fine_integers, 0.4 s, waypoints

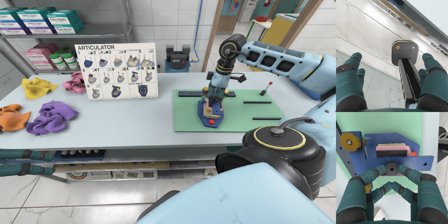R 348 -447 131, 0 1 -100, -69 72 0, 19, tips 19 -18 130, 19 18 131, -19 5 126, -19 -5 127. L 350 215 214, 0 0 -100, 0 -100 0, 112, tips 19 66 131, 19 -66 131, -19 -66 131, -19 66 131. Base. Head -33 50. Camera 118 -44 513, 54 -35 -76, -55 -84 0
34836,-44723,13135,-11697,29102,104,1950,1876,-1771,13017,1857,1798,13075,-1857,511,12646,-1857,-490,12660,35024,21534,21381,-31413,-17,42,11170,1858,6610,13104,1857,-6607,13105,-1857,-6607,13105,-1857,6614,13101,0,0,0,-5803,8677

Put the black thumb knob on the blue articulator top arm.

35189,-46503,13282,4615,31072,42,451,1887,701,11921,1857,-1865,10953,-1857,-1749,11169,-1857,1777,11183,34990,21575,21372,-31428,-15,41,11170,1858,6610,13104,1857,-6607,13105,-1857,-6607,13105,-1857,6614,13101,-4,-1,-1,-5800,8678
